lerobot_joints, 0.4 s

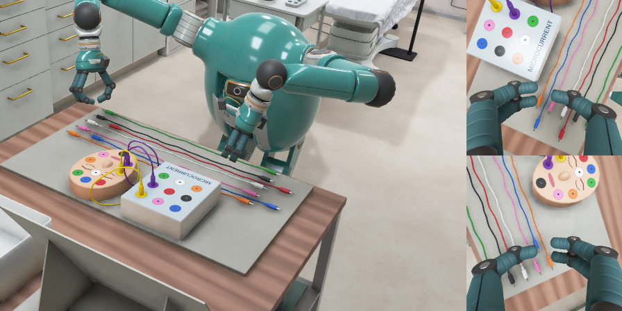R joints 140 86 -103 102 116 -68 56, 550 -243 138, 24 27 -93, 94 -30 16, 18, tips 0 -18 129, 12 17 131, -12 17 130. L joints 120 76 -73 95 -69 80 -113, 563 185 141, 16 -30 -94, -94 -35 -5, 18, tips 0 18 130, 12 -17 130, -12 -17 131. Torso joints 392. Base. Camera 1681 721 912, -77 -36 -53, -47 88 9
{"right_j1.pos": 140.3, "right_j2.pos": 86.3, "right_j3.pos": -103.4, "right_j4.pos": 101.6, "right_j5.pos": 116.2, "right_j6.pos": -67.7, "right_j7.pos": 56.1, "right_grip.pos": 14, "right_thumb_x.pos": 0.0, "right_thumb_y.pos": -18.0, "right_thumb_z.pos": 129.4, "right_index_x.pos": 11.5, "right_index_y.pos": 16.6, "right_index_z.pos": 130.6, "right_middle_x.pos": -11.5, "right_middle_y.pos": 17.0, "right_middle_z.pos": 130.5, "left_j1.pos": 119.8, "left_j2.pos": 75.6, "left_j3.pos": -73.5, "left_j4.pos": 94.7, "left_j5.pos": -69.5, "left_j6.pos": 80.1, "left_j7.pos": -112.5, "left_grip.pos": 14, "left_thumb_x.pos": 0.0, "left_thumb_y.pos": 18.0, "left_thumb_z.pos": 129.6, "left_index_x.pos": 11.5, "left_index_y.pos": -16.9, "left_index_z.pos": 130.4, "left_middle_x.pos": -11.5, "left_middle_y.pos": -17.2, "left_middle_z.pos": 130.9, "t1.pos": 392.0, "forward.pos": 0.0, "left.pos": 0.0, "turn_left.pos": 0.0}

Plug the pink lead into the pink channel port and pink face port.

{"right_j1.pos": 140.2, "right_j2.pos": 82.8, "right_j3.pos": -108.5, "right_j4.pos": 101.9, "right_j5.pos": 109.3, "right_j6.pos": -77.1, "right_j7.pos": 55.0, "right_grip.pos": 14, "right_thumb_x.pos": 0.0, "right_thumb_y.pos": -18.4, "right_thumb_z.pos": 129.3, "right_index_x.pos": 11.5, "right_index_y.pos": 16.6, "right_index_z.pos": 130.1, "right_middle_x.pos": -11.5, "right_middle_y.pos": 17.7, "right_middle_z.pos": 131.0, "left_j1.pos": 121.6, "left_j2.pos": 72.7, "left_j3.pos": -80.7, "left_j4.pos": 99.4, "left_j5.pos": -76.7, "left_j6.pos": 88.7, "left_j7.pos": -110.3, "left_grip.pos": 14, "left_thumb_x.pos": 0.0, "left_thumb_y.pos": 18.6, "left_thumb_z.pos": 129.8, "left_index_x.pos": 11.5, "left_index_y.pos": -16.7, "left_index_z.pos": 130.3, "left_middle_x.pos": -11.5, "left_middle_y.pos": -17.8, "left_middle_z.pos": 131.0, "t1.pos": 392.0, "forward.pos": 0.0, "left.pos": 0.0, "turn_left.pos": 0.0}
